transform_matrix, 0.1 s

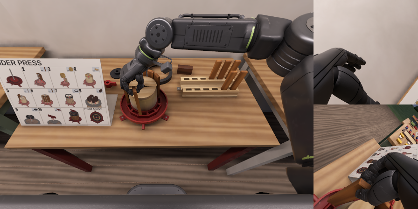R 432 77 234, 0 -2 -100, -23 97 -2, 7, tips 13 29 105, 20 49 106, 5 50 105, -9 35 47, -18 35 43. L 451 405 419, 55 -27 -79, -71 34 -61, 81, tips 13 10 103, 18 -89 104, 3 -90 105, -11 -90 102, -24 -88 86. Base. Head 0 54. Camera 126 2 584, 58 0 -81, 0 -100 0
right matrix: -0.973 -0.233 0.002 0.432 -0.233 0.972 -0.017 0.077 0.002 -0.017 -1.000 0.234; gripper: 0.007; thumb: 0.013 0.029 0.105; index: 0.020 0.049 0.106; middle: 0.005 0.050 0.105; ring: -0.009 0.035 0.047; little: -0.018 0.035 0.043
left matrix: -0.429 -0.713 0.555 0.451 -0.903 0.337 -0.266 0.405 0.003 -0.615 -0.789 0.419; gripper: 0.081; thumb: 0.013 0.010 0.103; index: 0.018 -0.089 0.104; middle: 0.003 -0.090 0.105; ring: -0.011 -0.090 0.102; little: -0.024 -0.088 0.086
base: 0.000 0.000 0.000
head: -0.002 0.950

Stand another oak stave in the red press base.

right matrix: -0.887 -0.461 0.003 0.456 -0.461 0.887 0.000 0.136 -0.003 -0.001 -1.000 0.226; gripper: 0.000; thumb: 0.014 0.042 0.100; index: 0.019 0.041 0.103; middle: 0.005 0.044 0.103
left matrix: -0.430 -0.712 0.555 0.451 -0.903 0.337 -0.267 0.405 0.003 -0.616 -0.788 0.419
